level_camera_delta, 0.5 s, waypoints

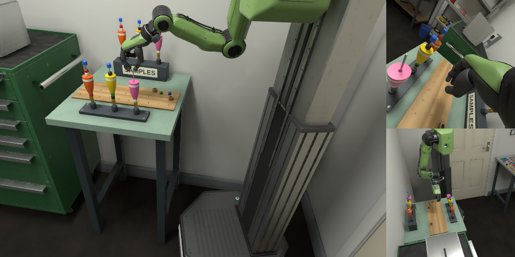R -206 402 928, -6 99 11, -99 -7 10, 10, tips 15 36 124, 23 61 125, 6 61 125, -10 40 64. Base. Camera 548, 4 59 81, 100 -7 0

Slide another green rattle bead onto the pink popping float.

R609589566506481502504t500497501i500500499m500500500r500500502 B500500500
